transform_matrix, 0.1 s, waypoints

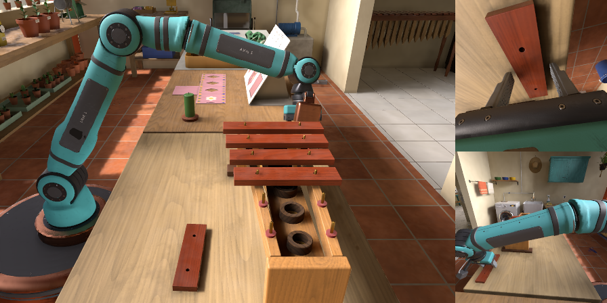R 888 -131 17, -3 -37 -93, 100 -8 0, 62. Camera 581 -1049 506, 7 87 -48, 100 -8 0
matrix: 0.076 0.997 -0.032 0.888 0.925 -0.082 -0.371 -0.131 -0.372 -0.002 -0.928 0.017; gripper: 0.062

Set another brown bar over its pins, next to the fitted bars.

matrix: 0.073 0.997 -0.033 0.888 0.924 -0.080 -0.373 -0.132 -0.375 -0.003 -0.927 0.017; gripper: 0.022
